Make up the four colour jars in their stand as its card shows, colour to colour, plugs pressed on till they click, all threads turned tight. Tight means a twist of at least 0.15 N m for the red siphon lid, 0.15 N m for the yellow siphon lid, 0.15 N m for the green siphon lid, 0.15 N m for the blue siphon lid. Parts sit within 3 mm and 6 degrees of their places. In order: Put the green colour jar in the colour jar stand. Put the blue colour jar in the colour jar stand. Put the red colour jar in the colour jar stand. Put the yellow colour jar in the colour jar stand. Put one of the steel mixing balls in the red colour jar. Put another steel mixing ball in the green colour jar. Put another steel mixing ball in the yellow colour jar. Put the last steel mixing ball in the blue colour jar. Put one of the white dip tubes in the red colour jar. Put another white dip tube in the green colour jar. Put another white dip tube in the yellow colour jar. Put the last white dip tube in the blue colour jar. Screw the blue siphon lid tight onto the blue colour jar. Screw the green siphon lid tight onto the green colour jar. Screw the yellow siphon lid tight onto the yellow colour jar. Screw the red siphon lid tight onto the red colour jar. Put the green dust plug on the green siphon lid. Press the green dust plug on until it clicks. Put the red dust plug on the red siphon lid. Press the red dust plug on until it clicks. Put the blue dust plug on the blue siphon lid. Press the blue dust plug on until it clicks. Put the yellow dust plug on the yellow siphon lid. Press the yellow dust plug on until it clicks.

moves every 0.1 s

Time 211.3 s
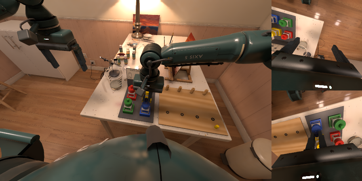C548 R511594325500600500401500516013e582521304 L436556335500600500401500514110e381524289

R501500500
hold
hold
R501500500
R501500501
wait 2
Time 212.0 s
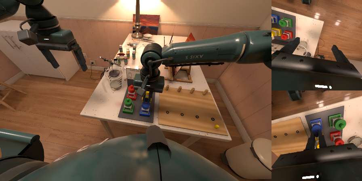C548 R511594325500600500401500516013e582521304 L436556335500600500401500514110e381524289

hold
R500504498
R500508497
R500511498
R500511500
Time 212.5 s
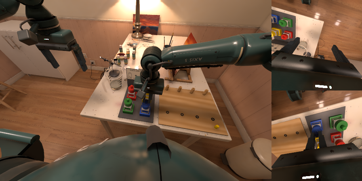C548 R511596324500600500401500516013e582522304 L436556335500600500401500514110e381524289

R500508500
R500504500500500500510
R500501500500500500507
R500501500
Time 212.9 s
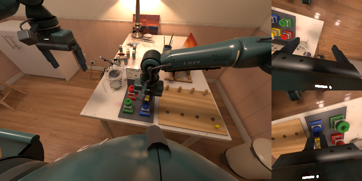C548 R511599324500600500401500516020e582524305 L436556335500600500401500514110e381524289

hold
R500499500
R500494500
R500489500
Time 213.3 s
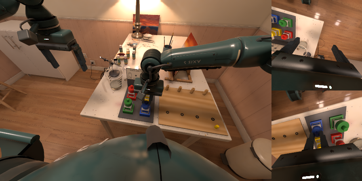C548 R511597324500600500401500516020e582523305 L436556335500600500401500514110e381524289

R500490500
R500494500
hold
hold
R500500500500500500486
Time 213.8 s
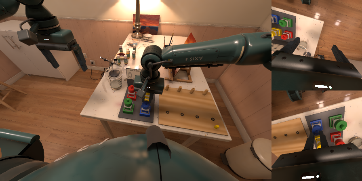C548 R511595324500600500401500516020e582522304 L436556335500600500401500514110e381524289

hold
hold
hold
R500501500
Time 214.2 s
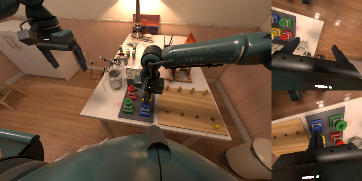C548 R511595324500600500401500516003e582522304 L436556335500600500401500514110e381524289

R500505500e500499500
R500510500e499502501
R500512500e500504501
R500516500
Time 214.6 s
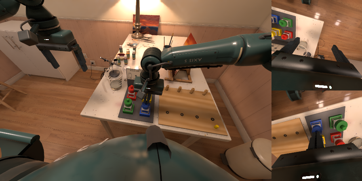C548 R511597325499600501401499516003e582522305 L436556335501600501401500514110e381524290

R500517500
hold
hold
R500507500
R503499499499500500531
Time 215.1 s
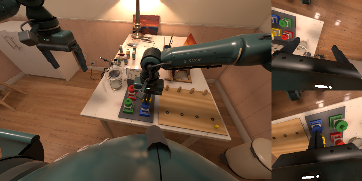C548 R511597325500600501401500516003e582522305 L436557335500600500401500514110e381524290

R515494496
R529491492
R542494489
R549500488
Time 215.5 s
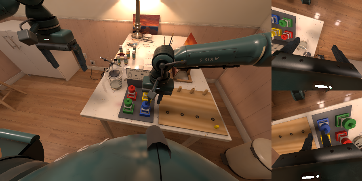C548 R522594322499600500401499516034e592521300 L436556335501600500401500514110e381524289

R552504488e546499471
R553506487e543500468
R553508487e541502465
R552509487
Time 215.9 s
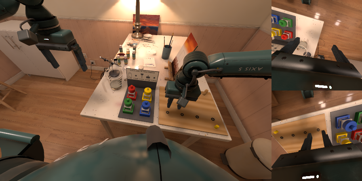C548 R541596317499600500401499516034e611521287 L436556335501600500401501514110e381524289

R551509487
R552511487
R552512487
R551514487
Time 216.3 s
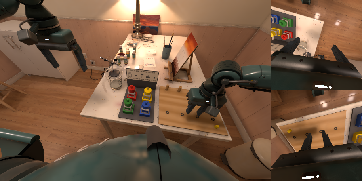C548 R565600312499600500401499516034e625526270 L436556335501600500401501514110e381524289

R551515487
R550517487e517511457
R547519488e513509461
R543520490
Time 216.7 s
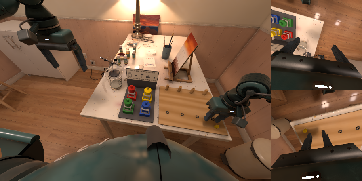C548 R584606308499600500401499516034e633531252 L436556335501600500401501514110e381524289

R533518492
R523515494
R511508497
hold
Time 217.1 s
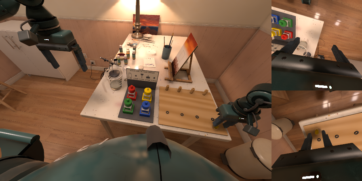C548 R596614305499600501401499516034e635534244 L436557335501600500401500514110e381524289

hold
hold
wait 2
R499500501
hold
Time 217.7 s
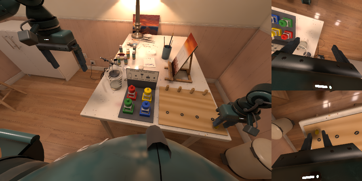C548 R596614305500600501401500516034e635534245 L436557335500600500401500514110e381524289

hold
hold
R500508500500500500491
R500516500
